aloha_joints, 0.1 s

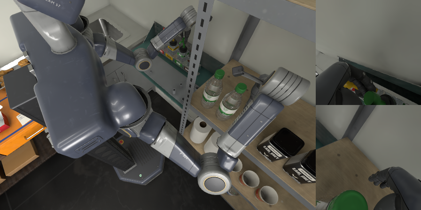R joints 63 69 -42 94 70 -99 -6, 493 -357 1230, 0 0 -100, 94 34 0, 96, tips 15 -12 123, 21 106 124, 4 106 125, -13 107 122, -28 104 102. L joints -18 54 1 66 -39 -108 63, 608 159 1105, 0 -1 -100, -46 -89 0, 21, tips 15 -27 124, 25 -63 126, 7 -63 125, -10 -42 56, -22 -42 51. Torso joints 716. Base. Camera 59 -432 1744, 23 43 -87, 82 -57 -7
[-0.307, 0.948, 0.013, 1.156, -0.678, -1.883, 1.105, 0.22, 0.015, -0.027, 0.124, 0.025, -0.063, 0.126, 0.007, -0.063, 0.125, -0.010, -0.042, 0.056, -0.022, -0.042, 0.051, 1.101, 1.212, -0.731, 1.641, 1.217, -1.736, -0.112, 1.00, 0.015, -0.012, 0.123, 0.021, 0.106, 0.124, 0.004, 0.106, 0.125, -0.013, 0.107, 0.122, -0.028, 0.104, 0.102, 0.716, 0.000, 0.000, 0.000]

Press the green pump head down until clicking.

[-0.307, 0.947, 0.013, 1.153, -0.676, -1.879, 1.105, 0.06, 0.016, -0.034, 0.123, 0.024, -0.059, 0.125, 0.007, -0.060, 0.124, -0.010, -0.042, 0.056, -0.022, -0.042, 0.051, 1.101, 1.212, -0.731, 1.640, 1.217, -1.736, -0.112, 1.00, 0.015, -0.012, 0.123, 0.021, 0.106, 0.124, 0.004, 0.106, 0.125, -0.013, 0.107, 0.122, -0.028, 0.104, 0.102, 0.716, 0.000, 0.000, 0.000]
